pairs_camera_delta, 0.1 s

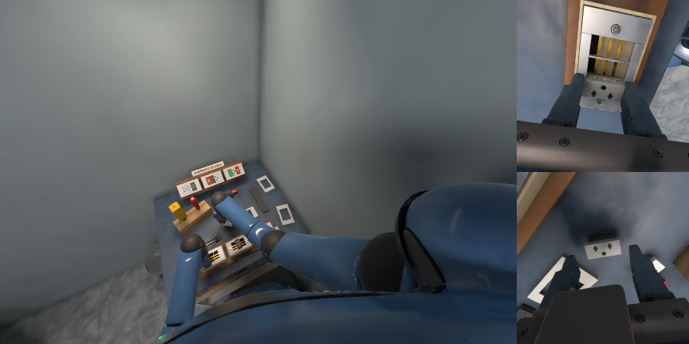R -166 261 916, 0 63 78, -99 -12 10, 62. L -238 401 792, 0 63 78, 44 70 -56, 46. Base. Camera 932, 0 -63 -78

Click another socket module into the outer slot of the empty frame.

R: position x=-1 y=-1 z=+2 rotation rx=-0.1 ry=+0.0 rz=+0.0 | L: position x=+0 y=+2 z=+1 rotation rx=-0.3 ry=+0.0 rz=+0.0 grip=-9 | base forward=+0 left=+0 turn_left=+0.0
